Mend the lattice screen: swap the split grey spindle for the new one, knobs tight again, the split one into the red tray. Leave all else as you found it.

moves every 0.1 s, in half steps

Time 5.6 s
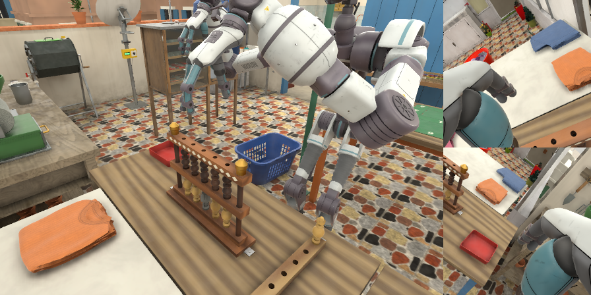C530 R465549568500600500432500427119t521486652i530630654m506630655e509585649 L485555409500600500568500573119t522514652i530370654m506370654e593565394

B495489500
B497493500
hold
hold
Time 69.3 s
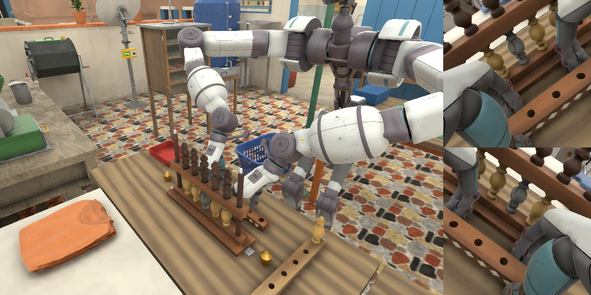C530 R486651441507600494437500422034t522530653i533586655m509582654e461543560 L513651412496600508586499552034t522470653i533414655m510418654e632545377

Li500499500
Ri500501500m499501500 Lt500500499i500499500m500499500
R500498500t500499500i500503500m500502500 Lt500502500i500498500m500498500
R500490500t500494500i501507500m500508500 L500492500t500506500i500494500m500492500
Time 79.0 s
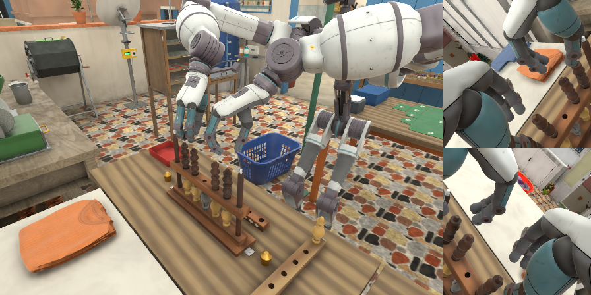C530 R471585420491599495461492408034t522531653i534585655m510585654e466508559 L498584397493599491596509526034t521469653i534414654m509415654e636505383

R506536492 L497512452
R502532498 L499536470
R500522500 L498542486
R500512500e500500498 L498532496
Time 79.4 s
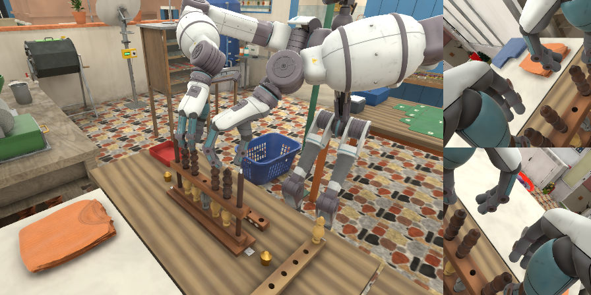C530 R471591419491599495461492408034t522531653i534585655m510585654e465512557 L497590392493599491596509526034t521469653i534414654m509415654e636509382

L500514502
L502504502
R500502502
R500502500 L500500500500500498500
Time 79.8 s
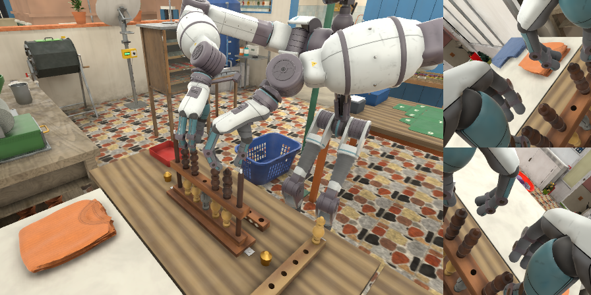C530 R472592419491599495461492408034t522531653i534585655m510585654e466511556 L498592392493599491596509526034t521469653i534414654m509415654e636510382

hold
hold
R500508500t500503500i500498500m499499500 L500508500t500499500i500501500m500501500
R500516500i500499500m499500500 L500518500i499500500m501500500
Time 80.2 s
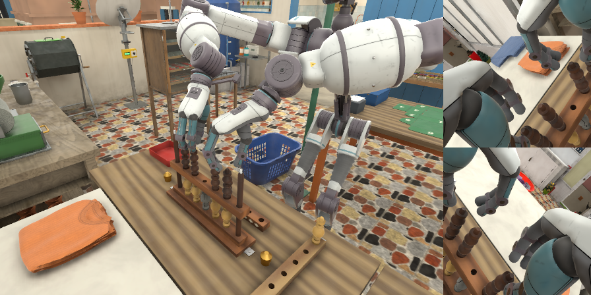C530 R472593419490599495461492408032t522532653i534584655m509584654e465511556 L497593392494599491596508526033t521469653i534415654m509415654e636510382

R500532500t500507499i500497500m500497500 L502534500t501496500i499501500m500502500e496510498
R500540498t500503500 L500542500t500499500m500501500
R500536498t500504500i500495500m500496500 L500536500t500497500i500504500m500504500
R500522500498500502500t500503500i500495500m500496500 L500524500t500497500m500505500
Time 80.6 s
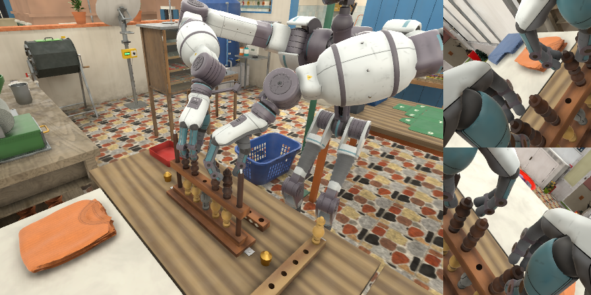C530 R472600419490599495461492408023t522537653i534580655m509581654e465515555 L497600392494599491596508526028t521466653i533417654m509418654e634513381

R500510500t500504500i500495500m500496500 L502512500i500504500
R500502502500500500500t499504500i500495500m500496500 Lt500497500i500504500m500505500
Ri500495500m500496500 Lt500497500i500504500m500505500
R500500500t500499500i500497500m500496500 Lt500497500i500504500m500505500
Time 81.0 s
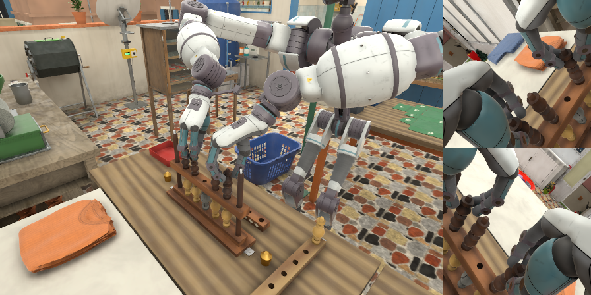C530 R472601419490599495461491408015t521540653i534575655m509576654e464516555 L498601392494599491596508526018t522462653i533422654m509424654e634514381

Ri500501500m500495500 Lt500497500i500504500m500505500
Ri500501500m500495500 Lt500497500i500504500m500505500
Rt500502500i500498500m499500500 Lt500502500i500504500m500499500
Rt500507499i499495499m500500499 Li500505500
